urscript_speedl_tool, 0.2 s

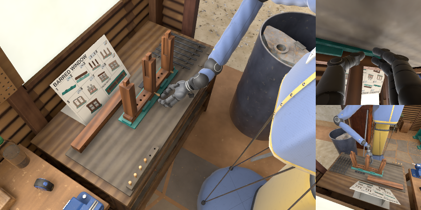R 34 1178 833, -68 73 10, -16 0 -99, 19, tips 0 -21 176, 15 20 178, -15 20 178. Base. Camera 1239, 0 83 56, 100 0 0

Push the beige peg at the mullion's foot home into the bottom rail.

speedl(in_tool([-0.017, 0.042, -0.005, 0.00, 0.00, 0.00]), a=5)
rq_move(224)
set_thumb([0.000, 0.000, 0.000])
set_index([0.000, 0.000, 0.000])
set_middle([0.000, 0.000, 0.000])
set_base([0.000, 0.000, 0.00])
